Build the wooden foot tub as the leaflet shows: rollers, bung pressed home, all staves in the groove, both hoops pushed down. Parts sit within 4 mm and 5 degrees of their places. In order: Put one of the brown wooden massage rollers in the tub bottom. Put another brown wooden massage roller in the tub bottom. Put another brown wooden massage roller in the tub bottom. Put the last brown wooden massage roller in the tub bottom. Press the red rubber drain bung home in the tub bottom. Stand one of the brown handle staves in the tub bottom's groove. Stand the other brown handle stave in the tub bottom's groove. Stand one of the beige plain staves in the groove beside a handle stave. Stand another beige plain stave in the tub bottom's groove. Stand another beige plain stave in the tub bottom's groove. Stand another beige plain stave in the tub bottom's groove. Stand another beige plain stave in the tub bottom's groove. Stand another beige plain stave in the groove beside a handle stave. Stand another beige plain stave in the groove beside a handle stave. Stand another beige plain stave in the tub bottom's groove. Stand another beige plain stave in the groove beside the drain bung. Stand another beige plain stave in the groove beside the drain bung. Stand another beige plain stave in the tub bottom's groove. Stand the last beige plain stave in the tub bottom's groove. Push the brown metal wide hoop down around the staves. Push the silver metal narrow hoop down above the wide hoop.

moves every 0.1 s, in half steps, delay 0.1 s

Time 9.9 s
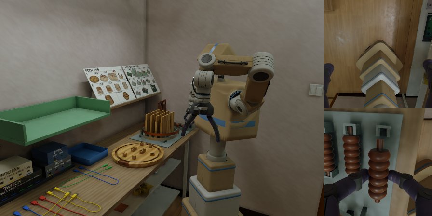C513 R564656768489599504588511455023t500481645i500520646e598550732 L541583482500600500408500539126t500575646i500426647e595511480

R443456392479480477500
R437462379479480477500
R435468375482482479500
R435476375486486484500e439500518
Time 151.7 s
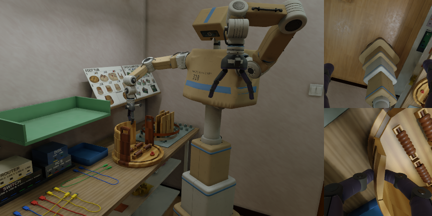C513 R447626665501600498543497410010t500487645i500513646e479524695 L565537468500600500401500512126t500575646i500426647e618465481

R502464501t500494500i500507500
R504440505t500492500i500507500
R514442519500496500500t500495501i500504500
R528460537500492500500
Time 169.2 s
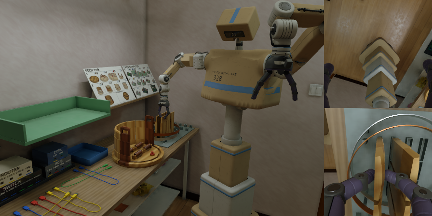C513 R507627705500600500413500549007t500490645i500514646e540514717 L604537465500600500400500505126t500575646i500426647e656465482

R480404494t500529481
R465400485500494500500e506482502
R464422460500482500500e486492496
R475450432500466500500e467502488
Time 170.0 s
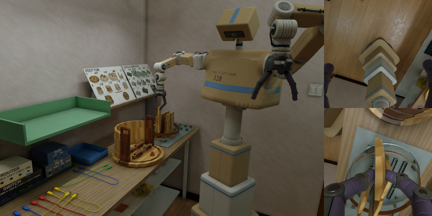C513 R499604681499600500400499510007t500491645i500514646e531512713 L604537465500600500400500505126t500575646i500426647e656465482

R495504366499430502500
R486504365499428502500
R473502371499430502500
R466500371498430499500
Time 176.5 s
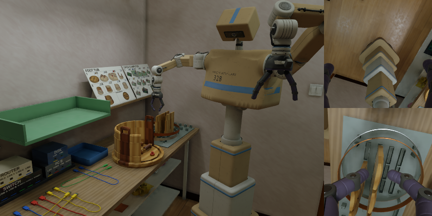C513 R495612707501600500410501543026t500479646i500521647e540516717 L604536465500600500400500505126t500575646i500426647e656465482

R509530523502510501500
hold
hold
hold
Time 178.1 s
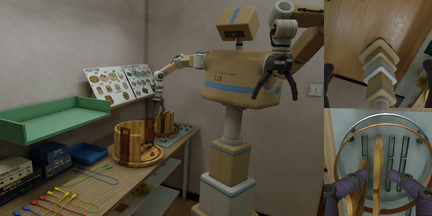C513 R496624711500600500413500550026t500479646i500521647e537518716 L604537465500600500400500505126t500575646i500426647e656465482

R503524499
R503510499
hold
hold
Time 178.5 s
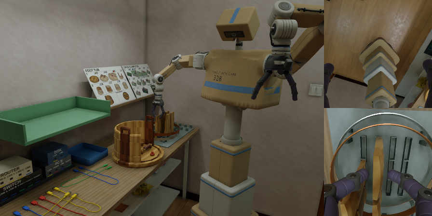C513 R496627711500600500413500549026t500479646i500521647e535518715 L604537465500600500400500505126t500575646i500426647e656465482

hold
hold
Rt500504500i500495500
hold
Rt500504501i500495500
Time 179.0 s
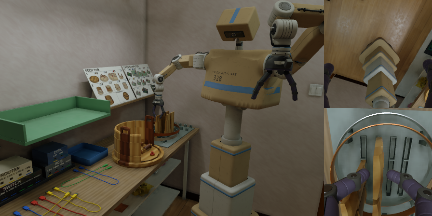C513 R496627711500600500413500550020t500482646i500518647e535518715 L604537465500600500400500505126t500575646i500426647e656465482

Rt500504501i500495500
Rt500504500i500495500
Rt500506500i500495500
Rt500501500i500499500
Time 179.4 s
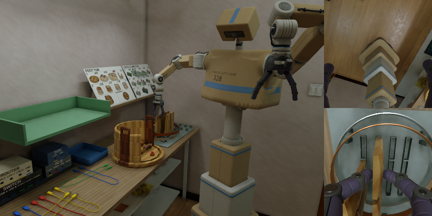C513 R496627711500600500413500550011t500486647i500514647e535518715 L604537465500600500400500505126t500575646i500426647e656465482

Rt500512494i500482491
Rt500524487i500465479
R503498499t500531480i500456467
R503492499i500457469
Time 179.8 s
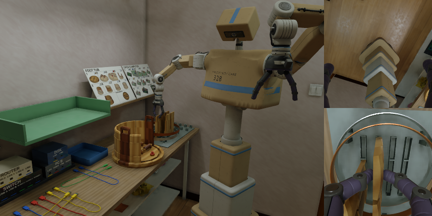C513 R496627711500600500413500550007t500488645i500512646e535518715 L604537465500600500400500505126t500575646i500426647e656465482

R500462496t500530481
R498428492i500457469
R486406477500498500500
R475400458500494500500
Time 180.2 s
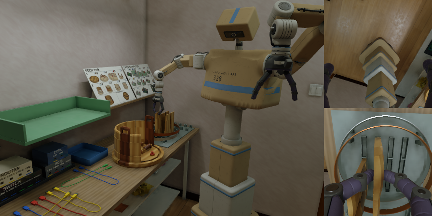C513 R495615709499600500413499549007t500489645i500512646e539516717 L605537465500600500400500505126t500575646i500426647e656465482

R478420434500480500500
R492446416500462500500e472478489 Le496500500
R512478396501440498500
R528502382501426498500
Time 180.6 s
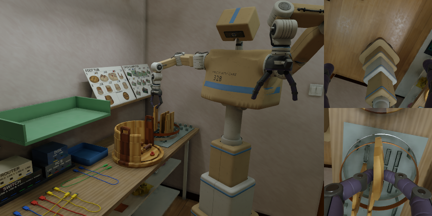C513 R492604693499600501403499525007t500489645i500512646e535512715 L604537465500600500400500505126t500575646i500426647e656465482

R533512378500420500500
R534514377497416501500
R526512381497416501500
R517510385498416499500
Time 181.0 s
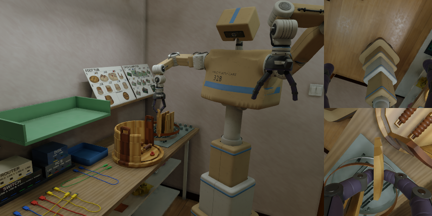C513 R498607667498600500406498466007t500489645i500512646e523514708 L604537465500600500400500505126t500575646i500426647e656465482

R505510385498414499500
R495508390500418500500
R485504390499418502500e425516409
R476502389497416501500e432510402
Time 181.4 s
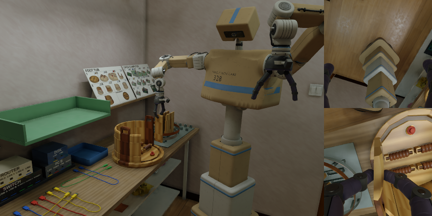C513 R497610643499600499443499418007t500489645i500512646e506519691 L604537465500600500400500505126t500575646i500426647e656465482

R467500396497418501500e444506402
R460500396497416501500
R455498395499414502500
R458498399499420502500
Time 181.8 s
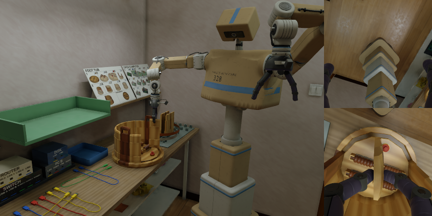C513 R488611621500600498501498400007t500489645i500512646e496520671 L604537465500600500400500505126t500575646i500426647e656465482

R460506403499430502500
R465516406499444502500
R478530424499466502500
R487536442499486502500
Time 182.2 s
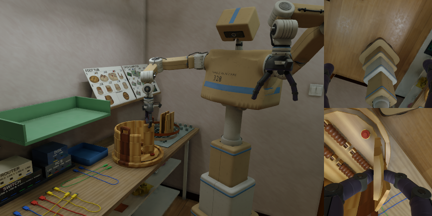C513 R481614602501600498540498408007t500489645i500512646e492522650 L604537465500600500400500505126t500575646i500426647e656465482

R496524466
R499506490499500502500
R501498503
hold
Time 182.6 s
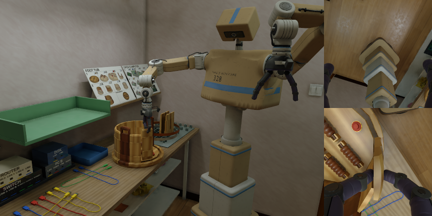C513 R480618597501600498542497409007t500489645i500512646e493524645 L605537465500600500400500505126t500575646i500426647e657465482

R501500503
R498506503499502502500
R494512501499504502500t500529483i500456468
R496514502
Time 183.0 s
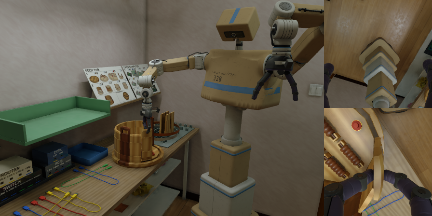C513 R479620597500600497540497409007t500489645i500512646e493526645 L605537465500600500400500505126t500575646i500426647e656465482

R499516502
R501520503
R501524503
R501520503
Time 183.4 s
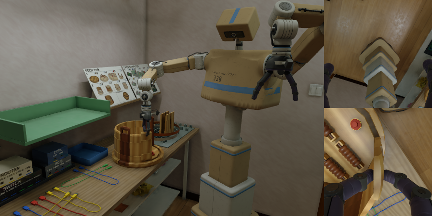C513 R478624597500600497540497408007t500489645i500512646e493528644 L605537465500600500400500505126t500575646i500426647e656465482

R502512501
hold
R502498501
hold
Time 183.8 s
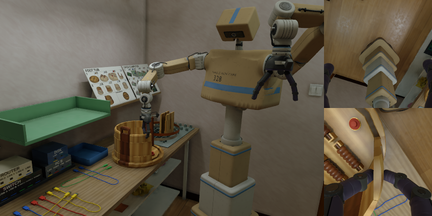C513 R478626597500600497540497408007t500489645i500512646e494529643 L605537465500600500400500505126t500575646i500426647e656465482

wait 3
R500496504
hold
hold
R503498502
Re499494490
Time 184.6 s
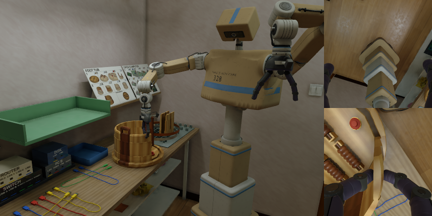C513 R478626597500600497540497408007t500489645i500512646e494529644 L605537465500600500400500505126t500575646i500426647e656465482

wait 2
Rt500523488i500465478
Rt500508497i500486495
Rt500499500i500501500
R502492504t500497500i500503500
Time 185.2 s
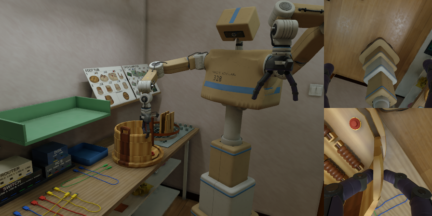C513 R478626597500600497540497408009t500487646i500513646e494528643 L605537465500600500400500505126t500575646i500426647e656465482

R502466504t500496500i500504500
R502440508500502500500t500493500i500507500
R508438524501512498500
R515456547501526498500i500504500
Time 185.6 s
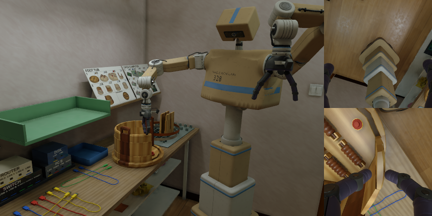C513 R478619598500600497539497408021t500481646i500519646e493525645 L605537465500600500400500505126t500575646i500426647e656465482

R522466581503546499500i500501500
R529472607504560500500
R535476623504568500500e519484605
R537478628506570499500e526472604
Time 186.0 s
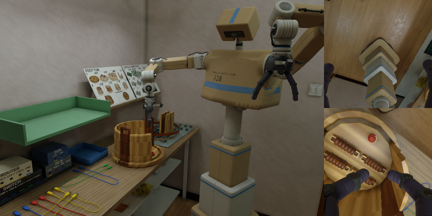C513 R484611619499600500499500400025t500479646i500521647e495521667 L605537465500600500400500505126t500575646i500426647e656465482

R537480628504572498500
R539484627502574497500t500499500
R539488625502572497500
R539492625502572497500
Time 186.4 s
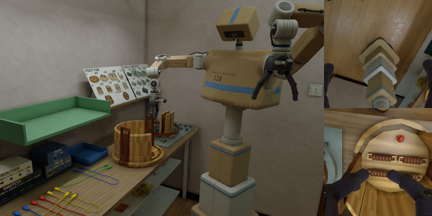C513 R492608646500600501448501414026t500478646i500521647e506517691 L605537465500600500400500505126t500575646i500426647e656465482

R541496626502572497500
R542496627501572498500
R542498627501572498500
R540500623501572498500
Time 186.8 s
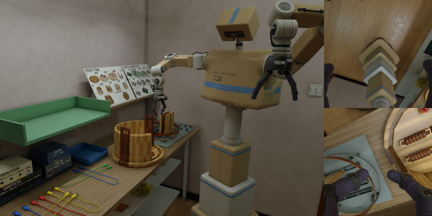C513 R500608672502600501413502451026t500478646i500521647e525514710 L605536465500600500400500505126t500575646i500426647e656465482

R541502626500574500500
R543504622501572503500e602488541
R543508622501572503500e595494530
R542510620501570503500e584496521
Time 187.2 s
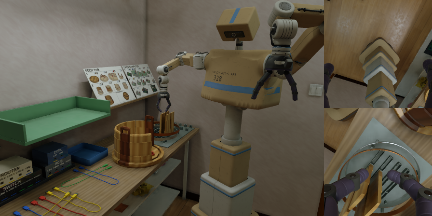C513 R508610698502600500400502503026t500478646i500521647e547512719 L605537465500600500400500505126t500575646i500426647e656465482

R543512618501568503500e574496514
R539516606502562504500e557502508
R529530578503544502500e530514505
R518538542502526501500
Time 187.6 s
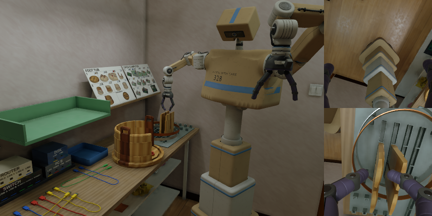C513 R515614719500600499411501545026t500478646i500521647e559512721 L605537465500600500400500505126t500575646i500426647e656465482

R508526517
R504508505
R503498499502500501500
R503496499
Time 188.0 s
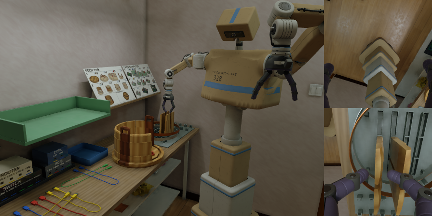C513 R516618722500600500413500549026t500478646i500521647e558514721 L604537465500600500400500505126t500575646i500426647e656465482

R503498499
R503504499
R502514501
R502526501
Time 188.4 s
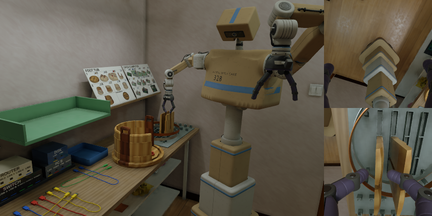C513 R516620722500600500413500549026t500478646i500521647e558515721 L604537465500600500400500505126t500575646i500426647e656465482

R503534499
R503532499
R503524502
hold
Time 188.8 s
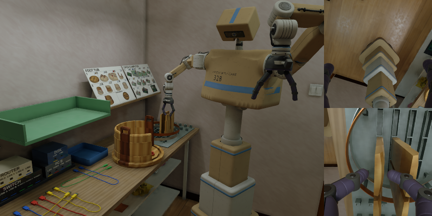C513 R516627722500600500413500549026t500478646i500521647e555519721 L604537465500600500400500505126t500575646i500426647e656465482

R503502499
hold
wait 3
R504496498
hold
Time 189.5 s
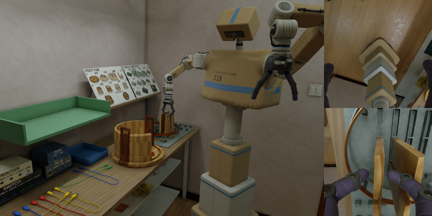C513 R516627722500600500413500549026t500478646i500521647e555519721 L604537465500600500400500505126t500575646i500426647e656465482

hold
hold
Rt500504500i500495500
hold
Rt500504500i500495500
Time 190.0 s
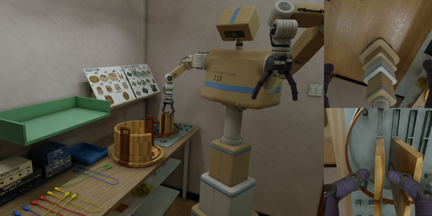C513 R516627722500600500413500549022t500480646i500519647e555519721 L604537465500600500400500505126t500575646i500426647e656465482

Rt500504500i500495500
Rt500504500i500495500
Rt500504500i500495500
Rt500502500i500498500
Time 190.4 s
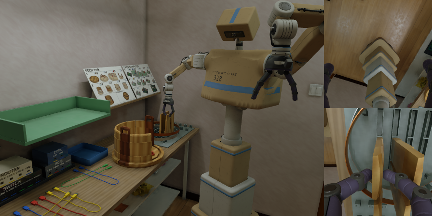C513 R516627722500600500413500549012t500485646i500513647e555519721 L604537465500600500400500505126t500575646i500426647e656465482

Rt500511495i500482492
Rt500522488i500466479
Rt500531481i500457467
R503480499t500530482i500458469
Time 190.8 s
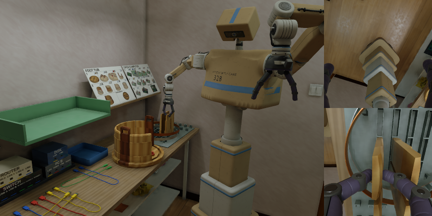C513 R516627722500600500413500549007t500487645i500511646e555519721 L604537465500600500400500505126t500575646i500426647e656465482

R500450496i500458469
R494428480
R480420457500498500500
R464426430500486500500e481480497
